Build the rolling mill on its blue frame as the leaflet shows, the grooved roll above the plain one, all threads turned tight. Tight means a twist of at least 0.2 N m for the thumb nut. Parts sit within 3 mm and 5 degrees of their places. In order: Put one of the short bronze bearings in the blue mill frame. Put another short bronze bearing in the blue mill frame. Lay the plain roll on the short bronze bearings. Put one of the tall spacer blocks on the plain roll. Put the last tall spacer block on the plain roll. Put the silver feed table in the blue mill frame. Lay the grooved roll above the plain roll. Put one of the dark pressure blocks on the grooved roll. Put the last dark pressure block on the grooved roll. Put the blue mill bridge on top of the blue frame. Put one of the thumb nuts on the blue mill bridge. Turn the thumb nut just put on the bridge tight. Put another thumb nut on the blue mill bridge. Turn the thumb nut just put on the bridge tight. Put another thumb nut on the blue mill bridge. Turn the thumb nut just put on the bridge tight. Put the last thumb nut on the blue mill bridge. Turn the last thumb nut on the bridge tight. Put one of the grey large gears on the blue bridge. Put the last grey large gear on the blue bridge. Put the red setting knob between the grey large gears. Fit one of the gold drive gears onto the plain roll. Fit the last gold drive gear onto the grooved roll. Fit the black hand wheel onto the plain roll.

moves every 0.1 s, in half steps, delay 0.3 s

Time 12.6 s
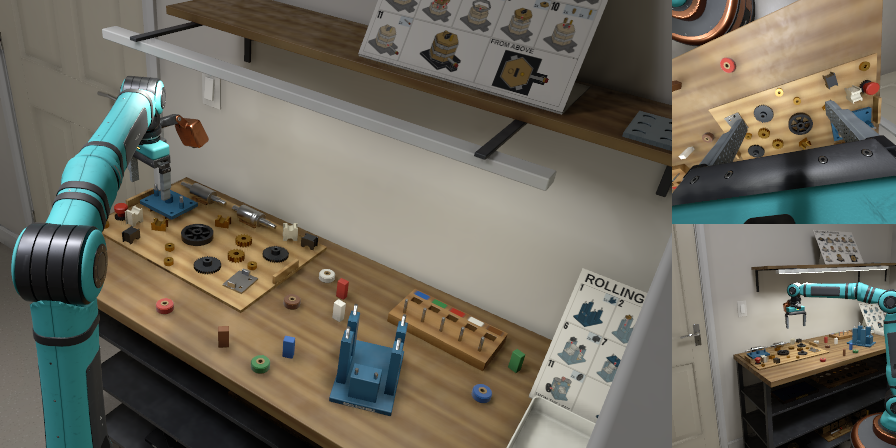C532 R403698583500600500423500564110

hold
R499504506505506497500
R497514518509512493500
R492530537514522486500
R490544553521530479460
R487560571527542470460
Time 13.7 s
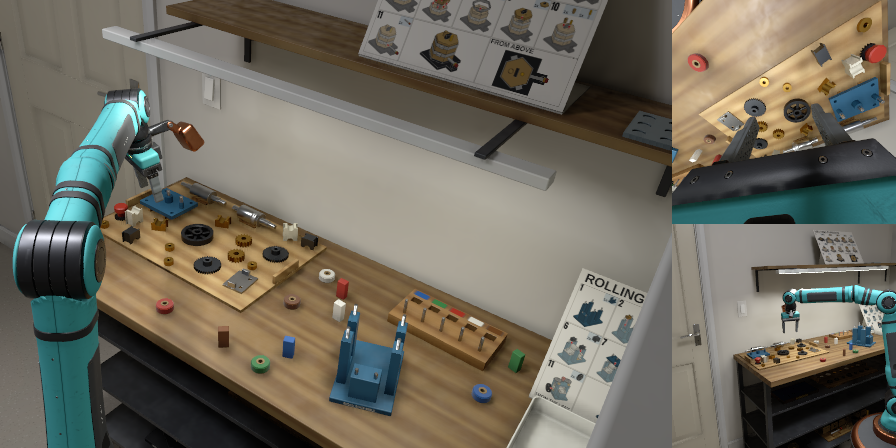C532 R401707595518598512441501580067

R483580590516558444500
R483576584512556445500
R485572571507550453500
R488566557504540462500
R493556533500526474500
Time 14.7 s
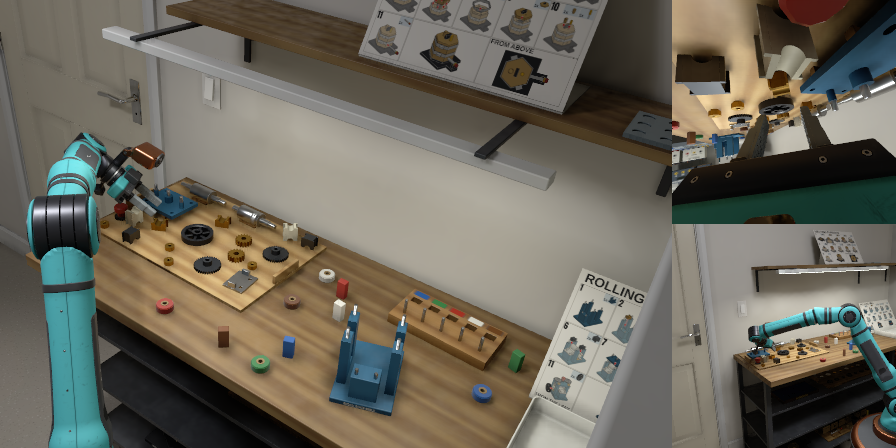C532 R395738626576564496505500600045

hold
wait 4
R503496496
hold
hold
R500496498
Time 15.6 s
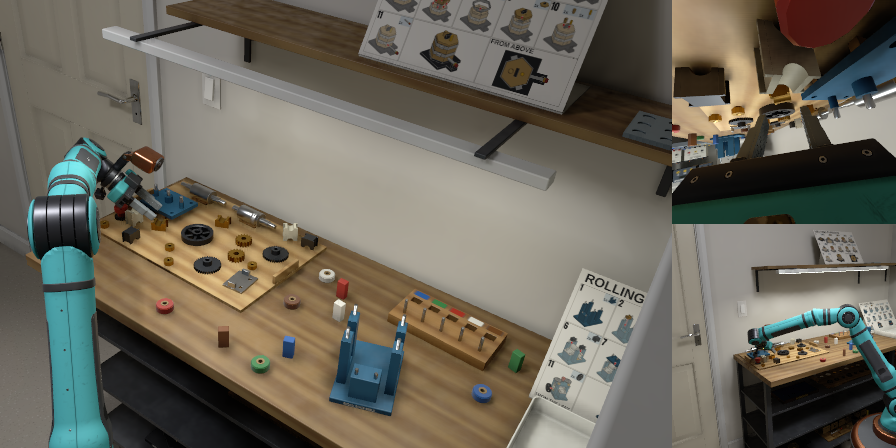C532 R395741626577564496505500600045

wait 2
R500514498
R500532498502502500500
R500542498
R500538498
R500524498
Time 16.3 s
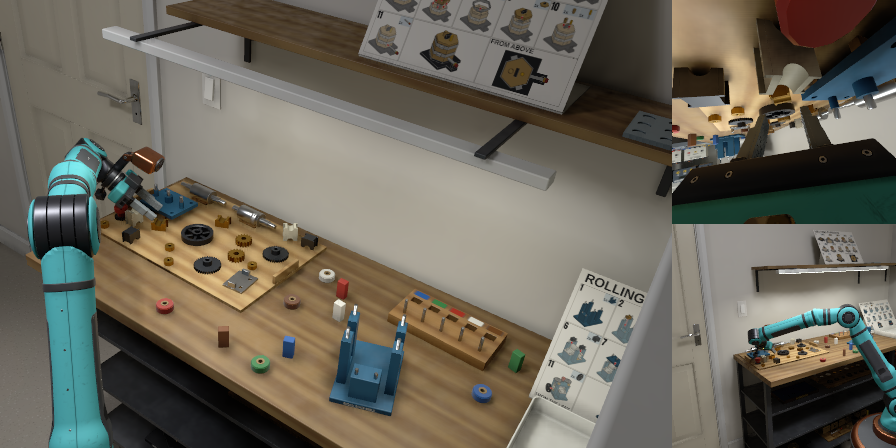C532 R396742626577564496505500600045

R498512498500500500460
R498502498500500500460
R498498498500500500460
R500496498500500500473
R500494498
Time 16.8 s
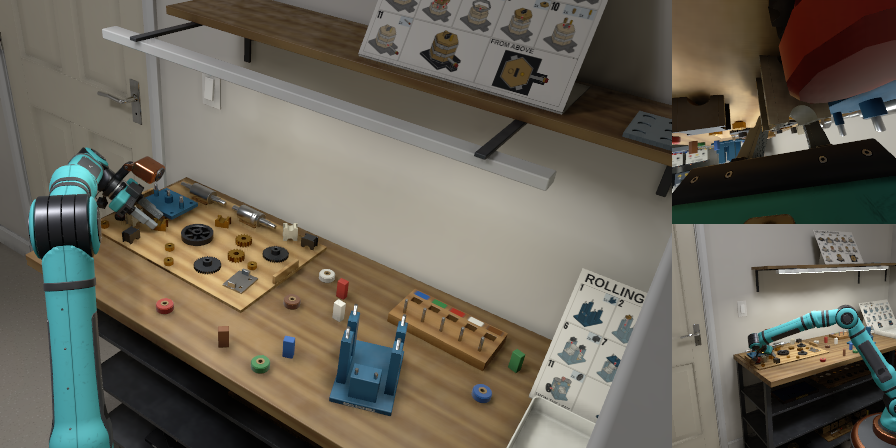C532 R395748626577564495506500600033

R500478498
R505458495
R521432483500498500500
R543416468500496500500
R577418445500488500500
R603430422500480500500
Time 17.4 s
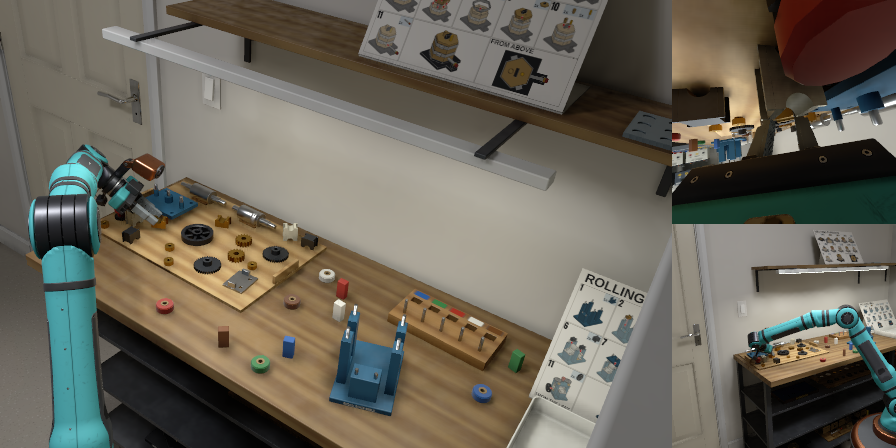C532 R396745626577564495506500600027

R621446407500474500500
R626456399502470500500
R627464396502468500500
R627466396502468498500
R627466394500468498500
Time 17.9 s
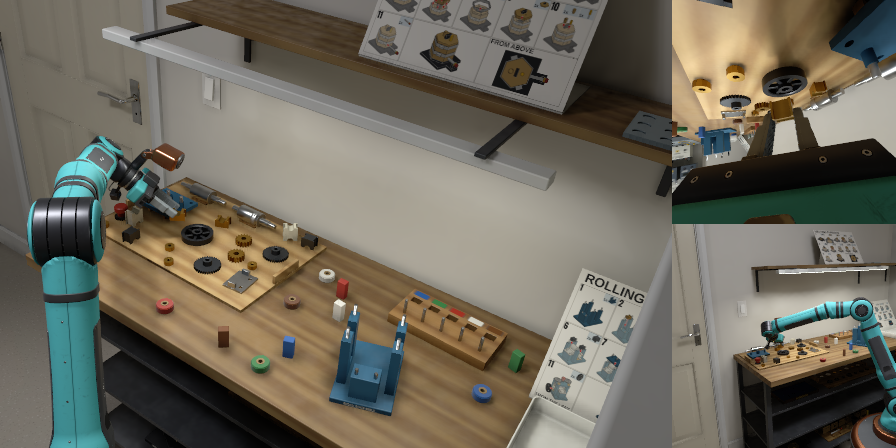C532 R414731614576564504495500600027

R627466396500466498500
R627466394500466500500
R627464394500466500500
R627464394500468500500
R627464396502468498500
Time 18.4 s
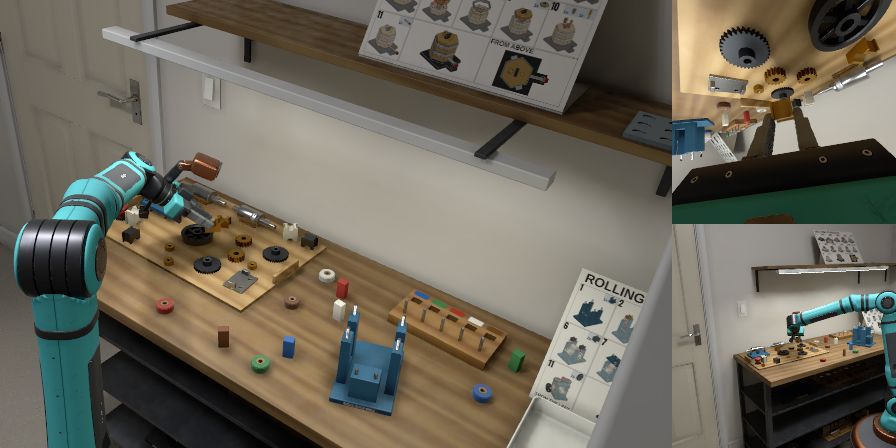C532 R440725593573564521472500596027

R627466396502468498500
R625466393502468498500
R623466393500468498500
R621466395500468498500
R616468400500470498500
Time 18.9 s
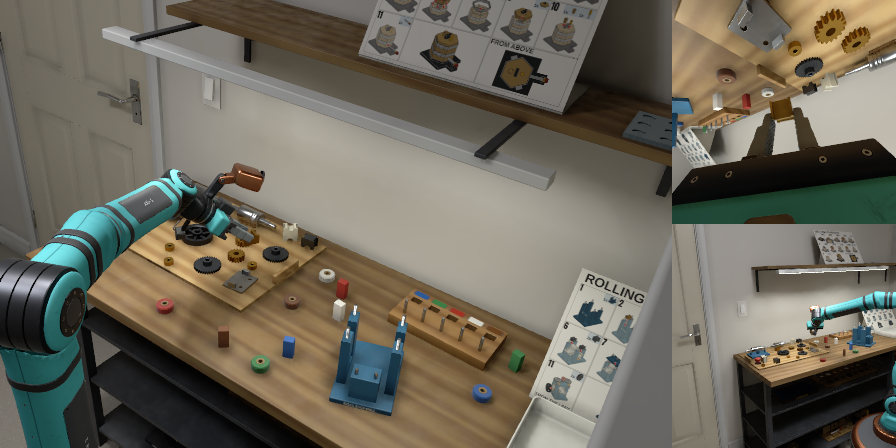C532 R466719573566565538451500587027

R609472403502472498500
R603474408502472498500
R598474411502474498500
R594476415500476498500
R592478415500476498500
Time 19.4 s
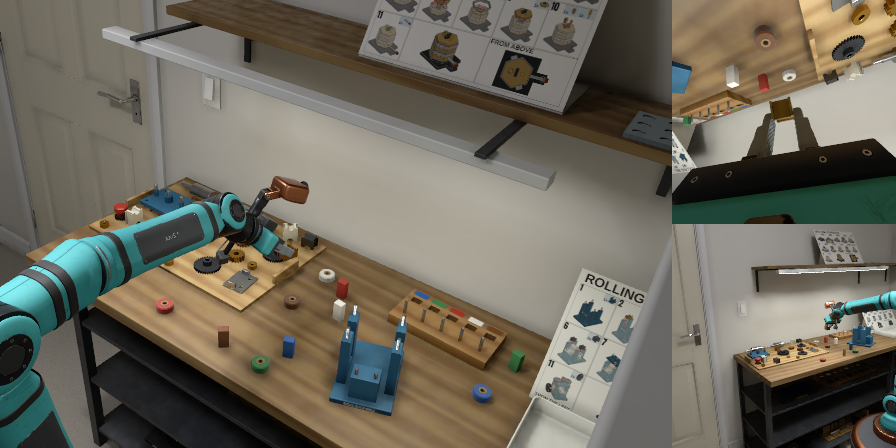C532 R490714553556565551433500574027

R588482414500476498500
R588482412500474498500
R592482409500474498500
R595482405500472498500
R600482398500470498500
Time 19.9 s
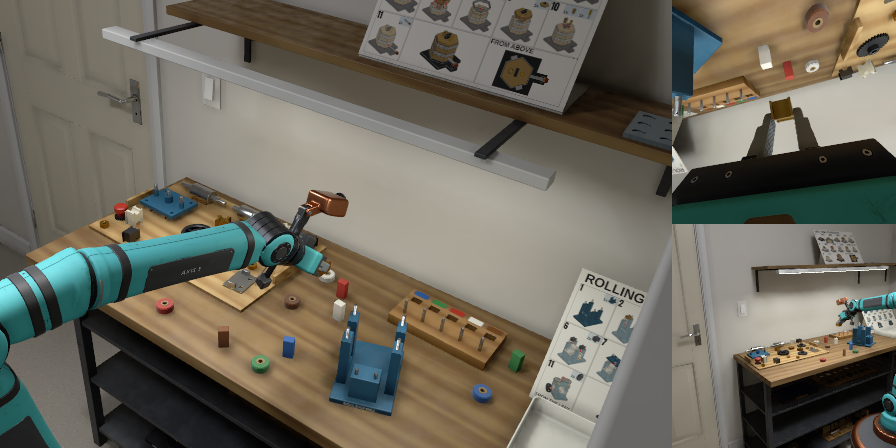C532 R509710536546565561421499561027

R605482392500468498500
R610482389500468498500
R612484385500468498500
R607486391500468500500
R598492399500470500500
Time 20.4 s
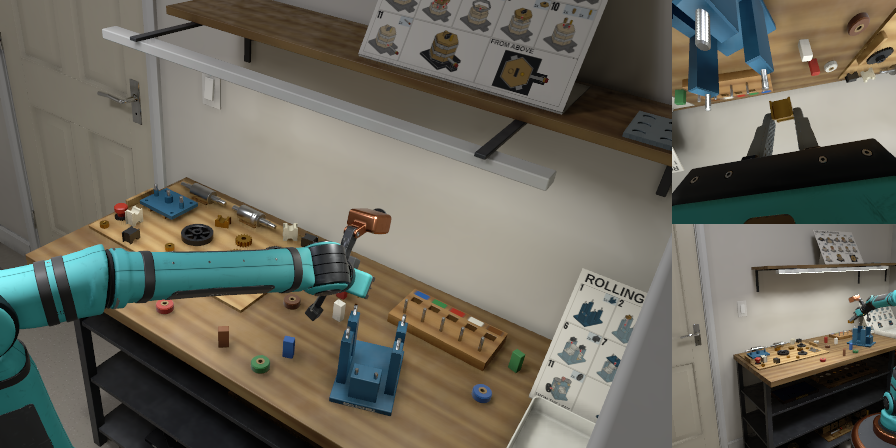C532 R530707516533564569410500543027

R572506424500478500500
R541524454
R515528480
R501518494498498500500
R498506500
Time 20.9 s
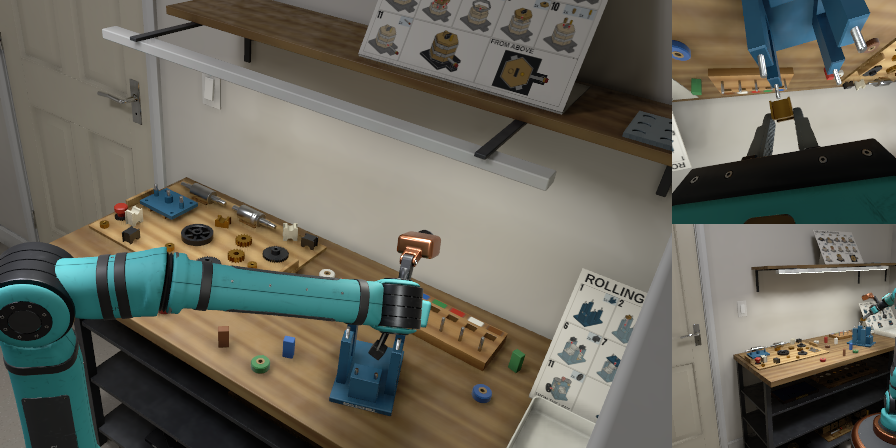C532 R550706496518564575403500524027

hold
hold
R498498500
hold
R496498501
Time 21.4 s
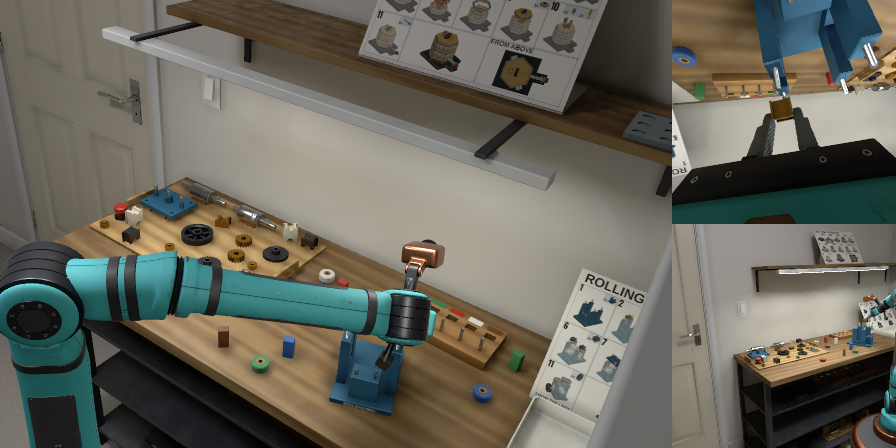C532 R551709495517564574403500523027

hold
R496498501
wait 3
R494508501
R494522501
R493534503
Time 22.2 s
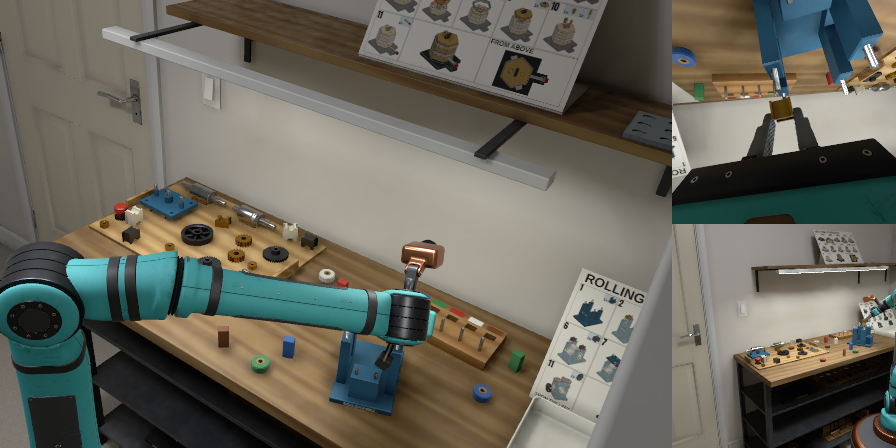C532 R551710495517564574403500523027

R496540501
R496536501
R496528499
R498530500
R498536498
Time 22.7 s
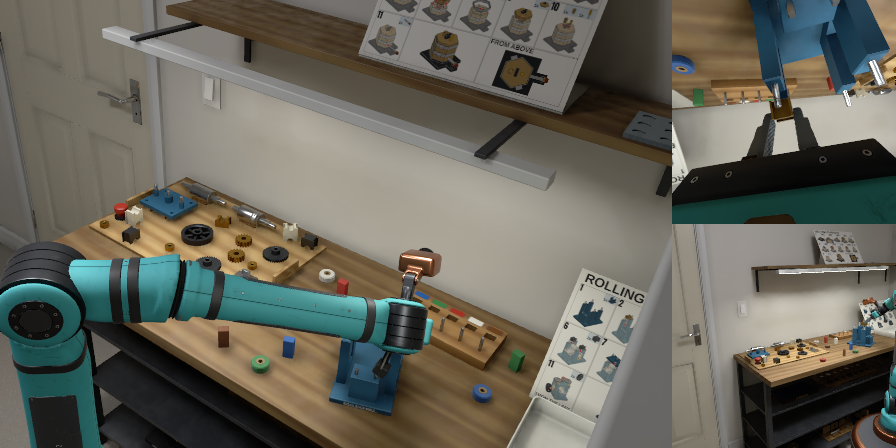C532 R551716495517564574403500523027

R500546498
R498554498
R498562500
R498566500
R498570500
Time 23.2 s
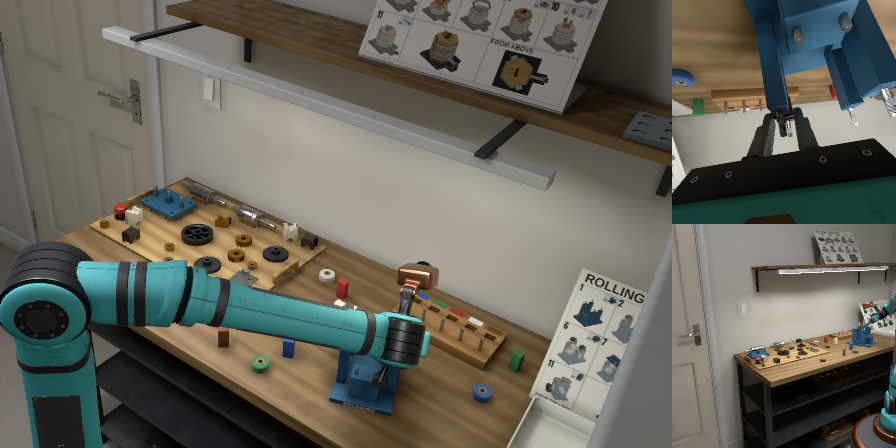C532 R551724495517564575403500523027

R498566500
R498554500
R498538500
R498522498
hold
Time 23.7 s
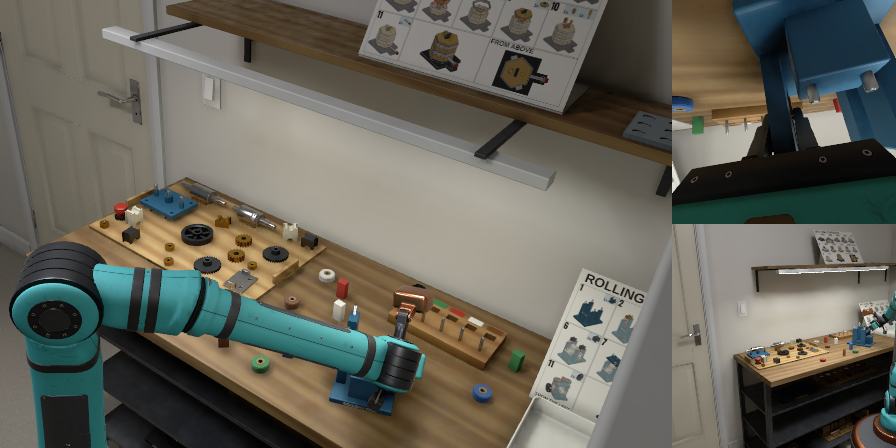C532 R551738495517564575403500523027

hold
hold
R498496500500500500500
hold
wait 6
R498496500500500500510
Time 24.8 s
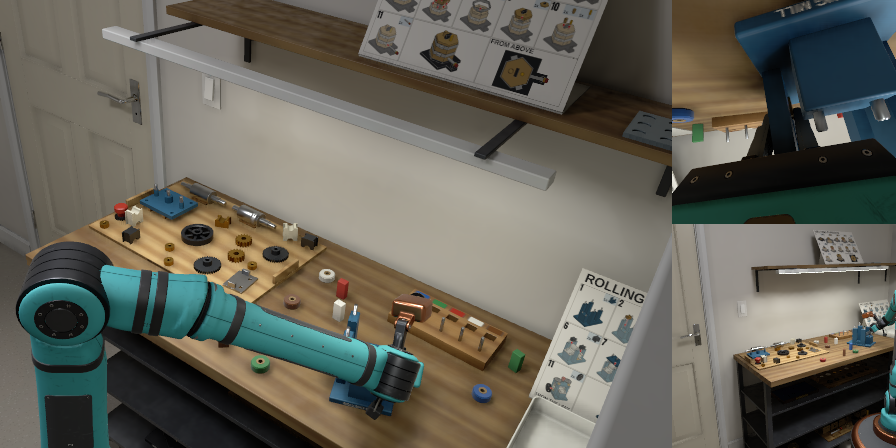C532 R551742495517564575403499523027

R498498500500500500508
hold
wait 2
R496486499
R498468500
R498440500
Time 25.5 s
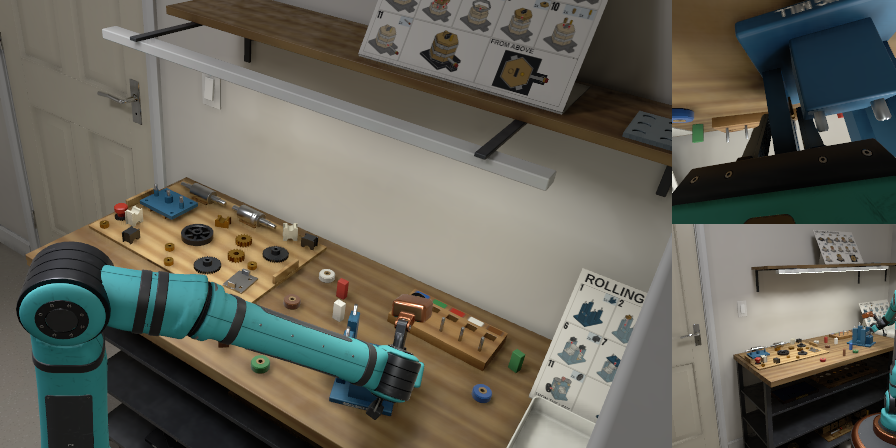C532 R551742495517564575403499523035

R498412500
R498392500
R496380499
R488382512498502500500
R475390533496508499500
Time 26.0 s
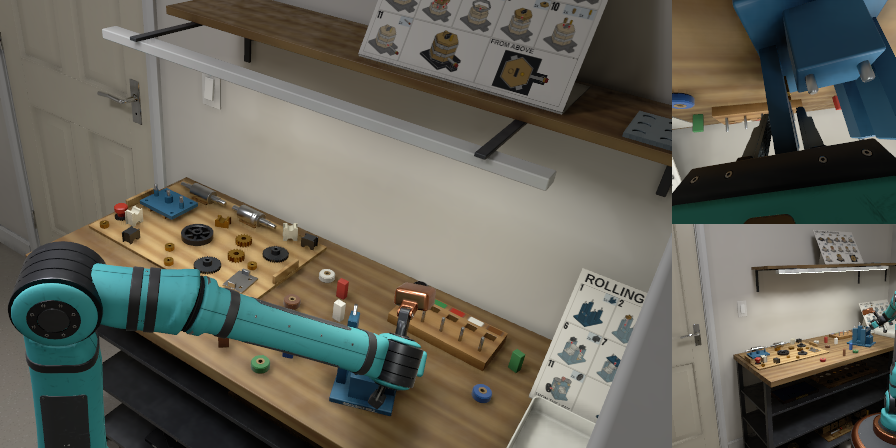C532 R551732495517564575403499523035

R450412565492518501500
R427440596490530502500
R412466616487536504500
R407482622487538504500
R407492622487538506510
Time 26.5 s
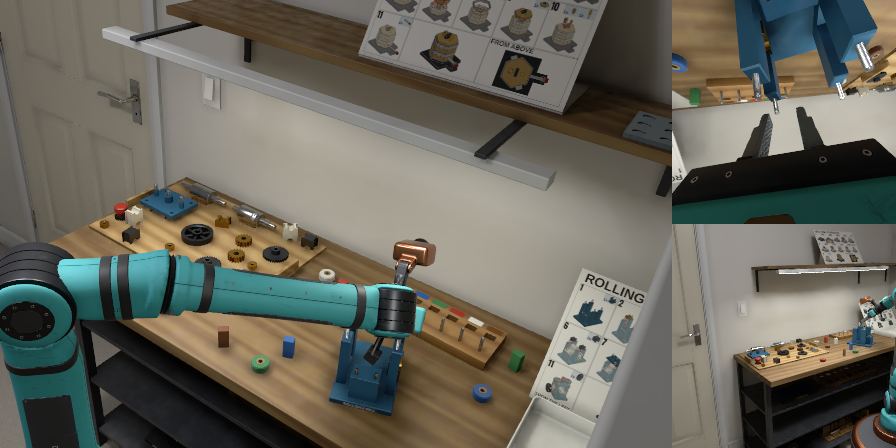C532 R546711501521567571404499528035

R405498621489538506500
R405504621489538506500
R403510623489536506500
R403514625489538508500
R400520627490538511500
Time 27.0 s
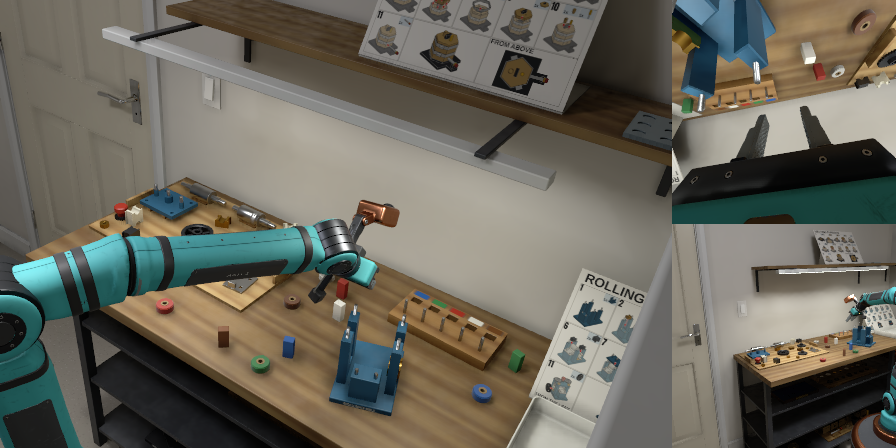C532 R528709526535575557415499553045

R398522628490540511500
R396522630490540513500
R395522632490540513500
R395524632492540515500
R396524630492540515500
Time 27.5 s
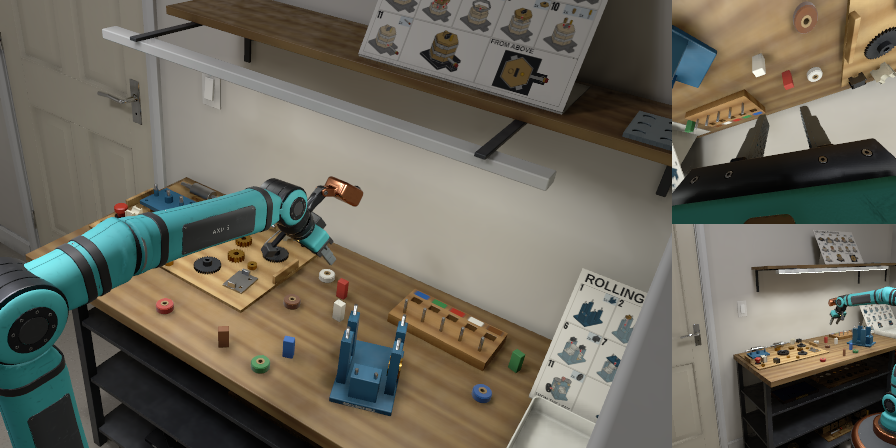C532 R508713551543581539433500574045

R394522630494542515500
R393522632494542515500
R393524632494540515500
R393526632495540518500
R393530632495540518500
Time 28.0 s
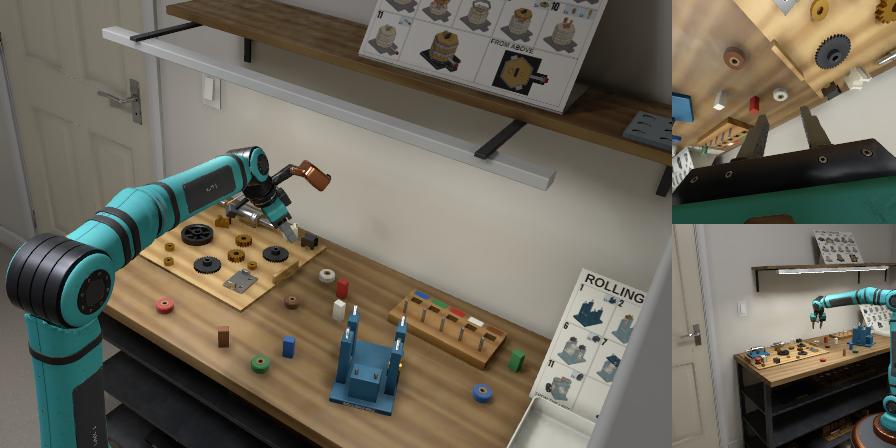C532 R486718578544588521457500590045

R394534630497540518500
R394540630497538518500
R394546628499538518500
R396550626499538518500
R401556623500538516500
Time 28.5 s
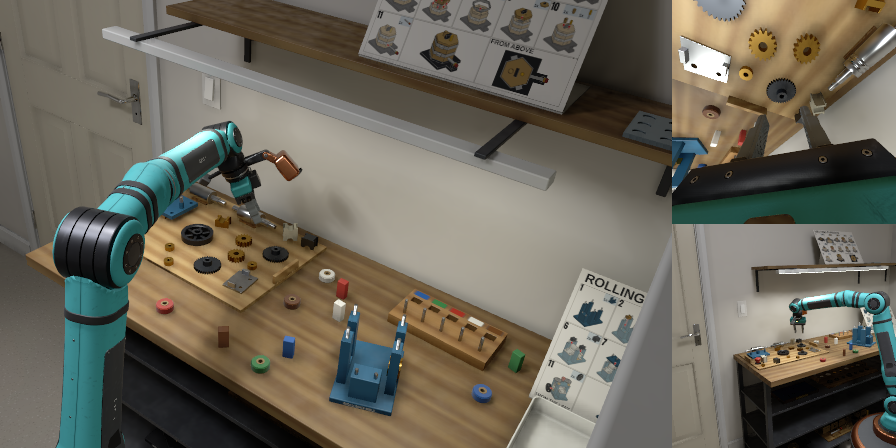C532 R464724605538592506484500599045

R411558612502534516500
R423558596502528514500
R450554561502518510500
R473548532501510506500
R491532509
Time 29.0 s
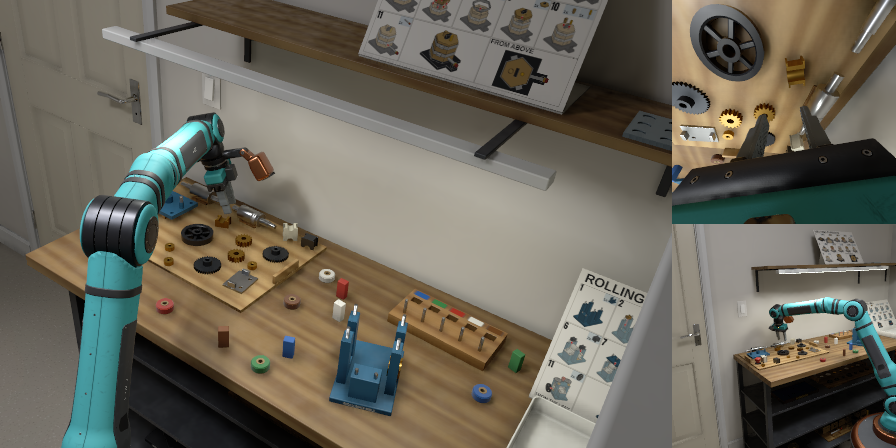C532 R444735631527596497510500599045

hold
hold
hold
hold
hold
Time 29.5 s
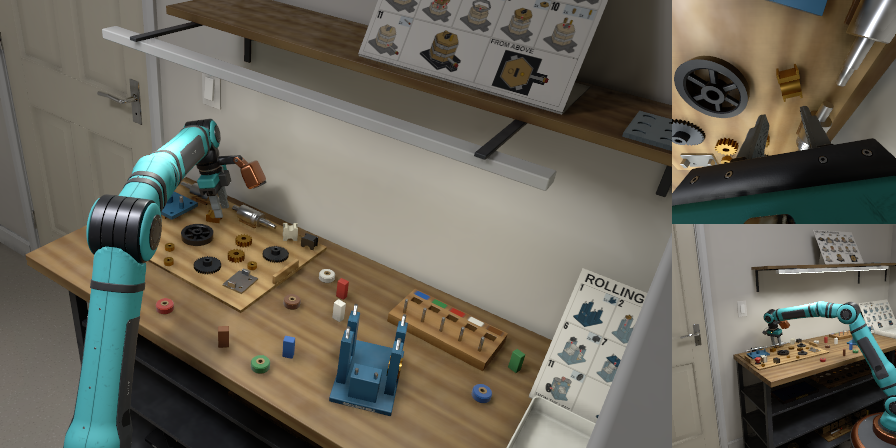C532 R438743637524597496517500599045

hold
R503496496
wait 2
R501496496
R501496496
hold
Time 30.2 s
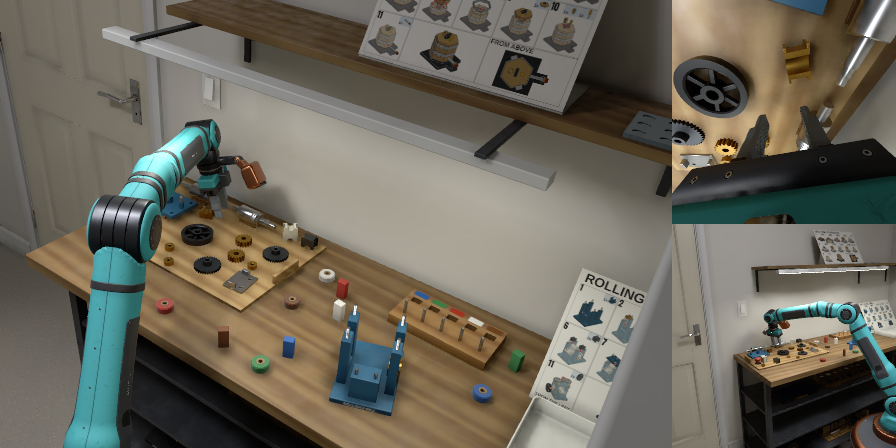C532 R439743637524597496517500599045

hold
R491492505
R480486515500502498500
R459478530
R445474542500504500500
R439480545500504500500
R443490542
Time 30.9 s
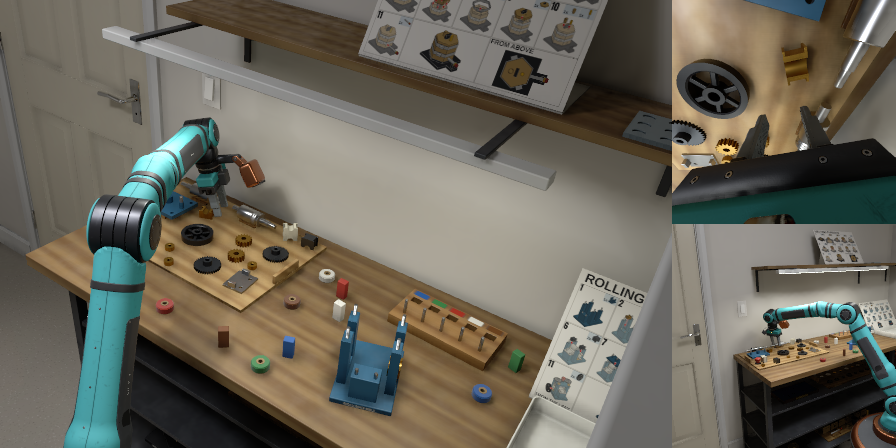C532 R437742638524597496517500599045

R462508527500504500500
R478518513
R493518503
hold
hold
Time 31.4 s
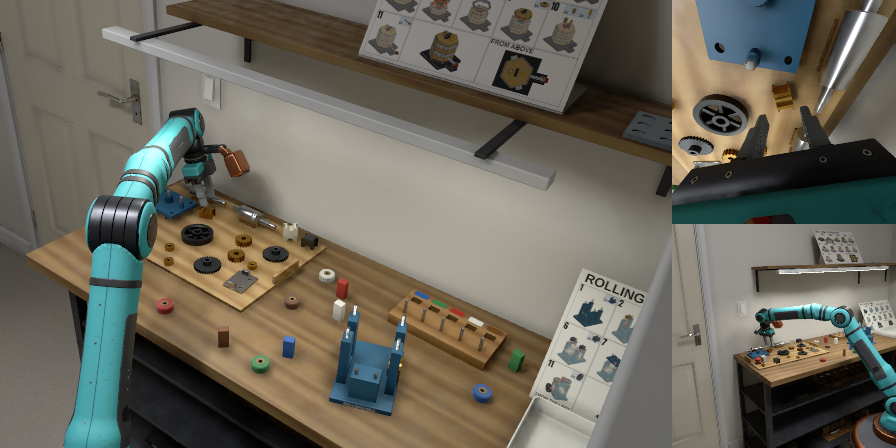C532 R426740646524597495520500598045

hold
hold
R501516496
R501534496502498500500
R500544498
R500540498
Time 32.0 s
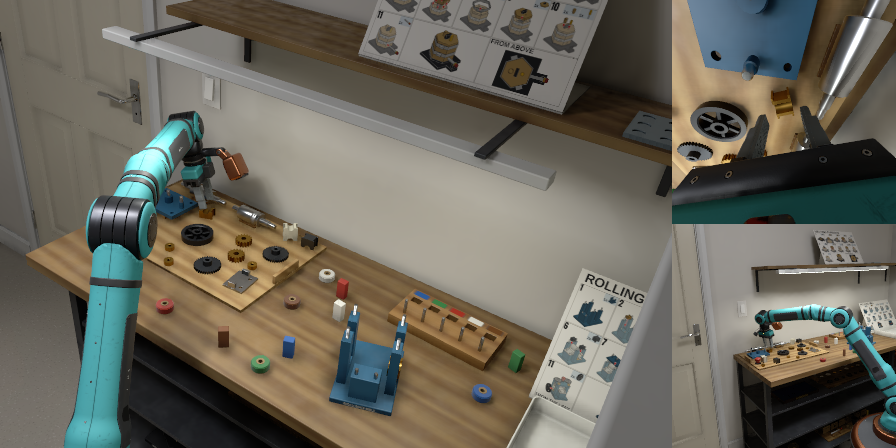C532 R426743646524597495520500598045

R500526498
R499512496500500500460
R499502496500500500460
R498498498500500500470
hold
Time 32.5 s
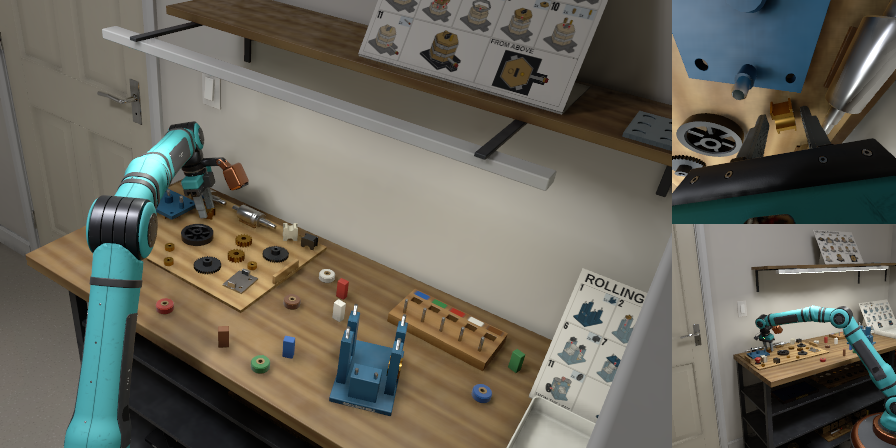C532 R426751646524597496519500598042

R500494498
R500480498
R505466495500496500500
R519460481500478500500
R536466463500456500500
R555476445500432500500
R566484435502418500500
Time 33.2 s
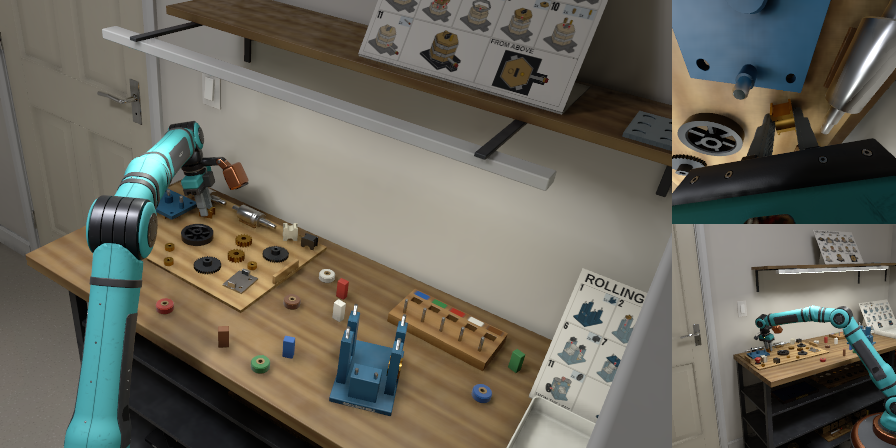C532 R426749646524597495519500598027

R567490433502416500500
R560496438502424500500
R541510458500446500500
R522524475500470498500
R508530489
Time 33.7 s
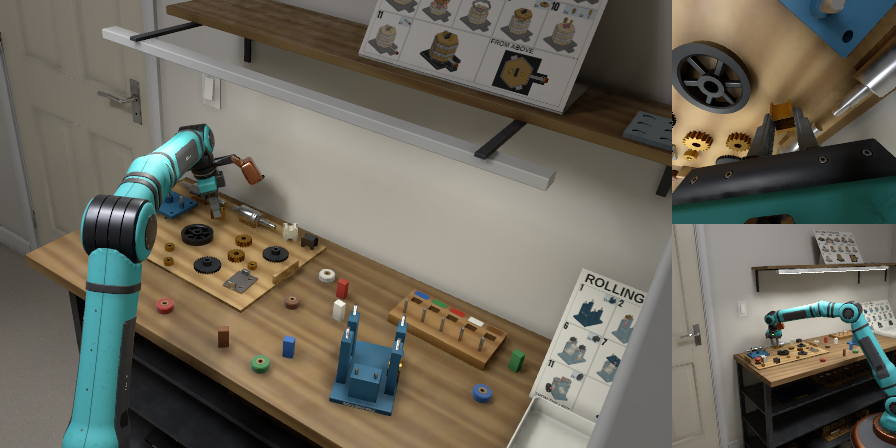C532 R436745637523597506475500597027

R503526494500496500500
R501514496
hold
R501500496
hold
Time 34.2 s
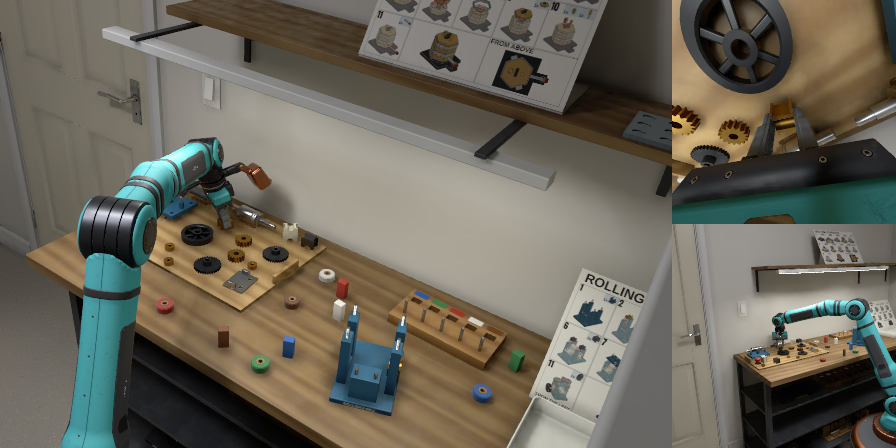C532 R442750632521597511452500588027

hold
R500496498500500500518
hold
hold
hold
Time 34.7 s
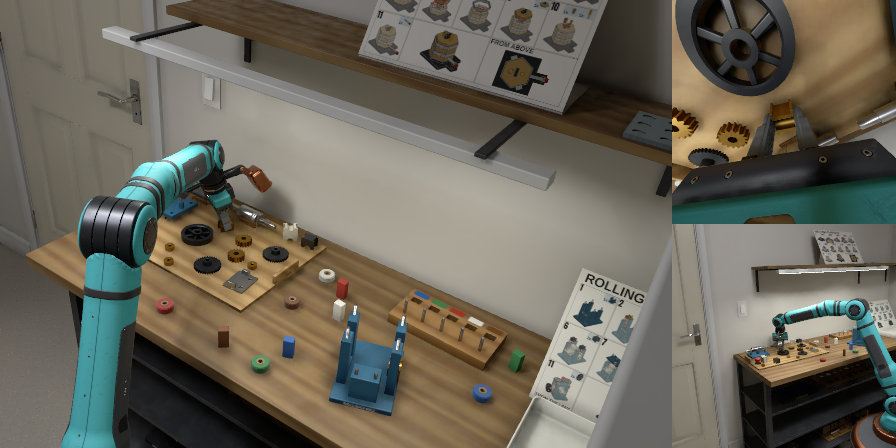C532 R442751632521597511452500588027

R500490498502500498500
R501478496503500494500
R501468496508500485500
R499466496517500470500
R498468498523500457500
R496468497528500446500
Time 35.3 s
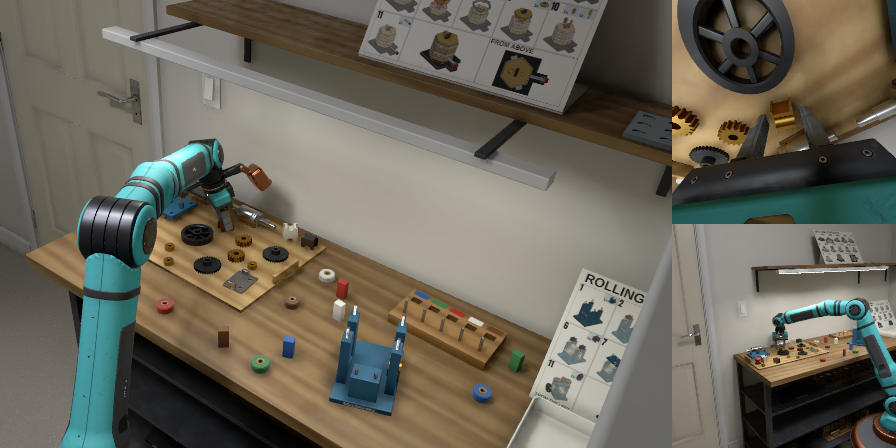C532 R442749632523597512452500588045

R496470497531500444500
R495472495531498444500
R495474495527498452500
R497480495522498463500
R496484497514500476500
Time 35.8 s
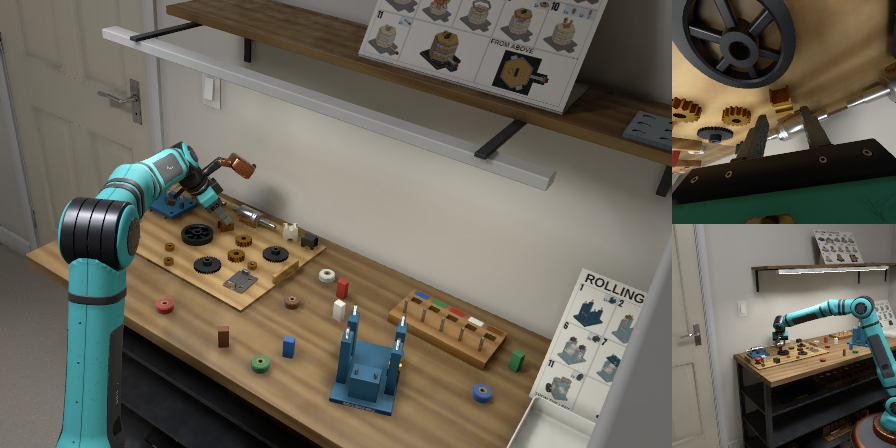C532 R442743631551581527453500588045

R498490498508500487500
hold
hold
hold
hold
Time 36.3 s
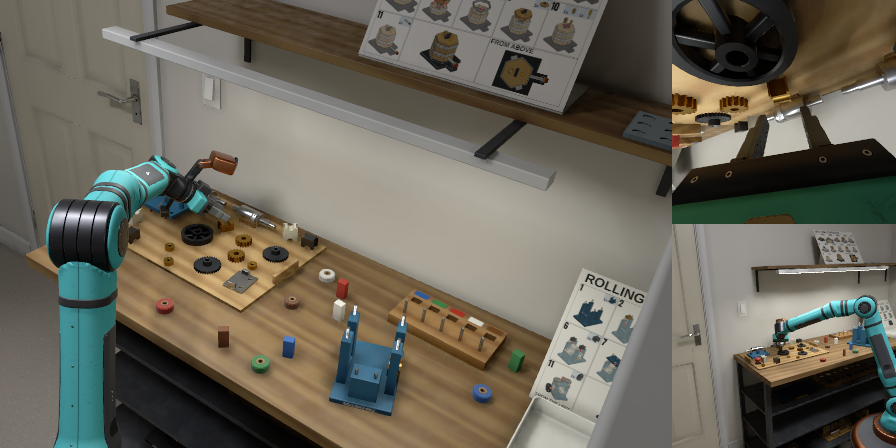C532 R441741631567565537452500588045

R500516498
R501534496500502500500
R501544496
R500540498
R500524498
R500510498500500500460
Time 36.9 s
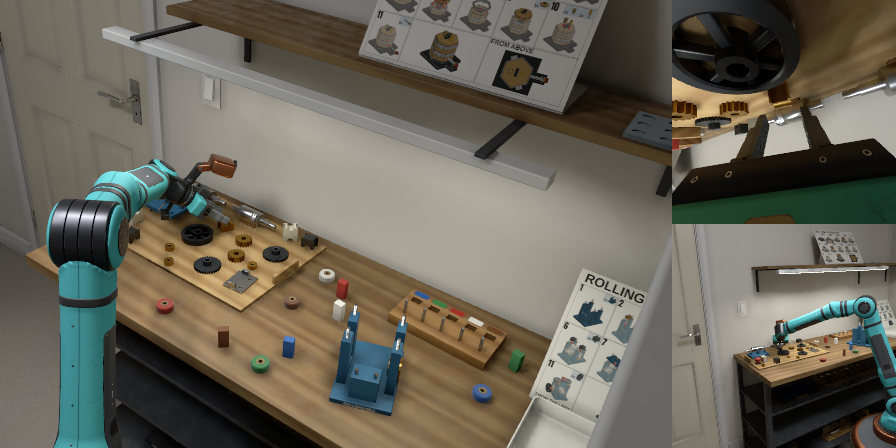C532 R441744631567564537452500588045

R501500496500500500460
R501498496500500500467
hold
R500494498
R500478498
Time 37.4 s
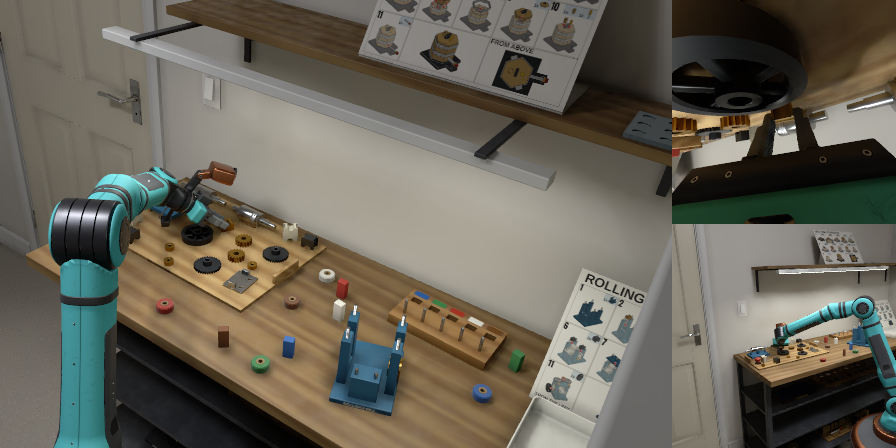C532 R441748631567564536453500588027

R503458494
R516434472500494500500
R535418444500490500500
R556414411502484500500
R571414389502480500500
R580422372500476498500
